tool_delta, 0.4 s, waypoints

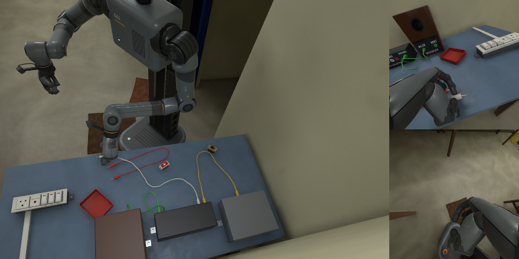R -518 880 702, 39 83 -40, -60 56 57, 6, tips 17 30 108, 25 62 109, 6 44 75, -13 40 67. L -276 1014 459, -35 94 1, -33 -13 94, 0, tips 17 -33 107, 25 -55 109, 6 -44 68, -13 -40 60. Base. Camera 1049, 13 83 54, 99 -15 0

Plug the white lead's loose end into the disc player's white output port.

R500500500500500500499t500500500i500500500m500500500r500500500 L520502461500506498500t501493497i499506496m500500497r500499497 B500500500
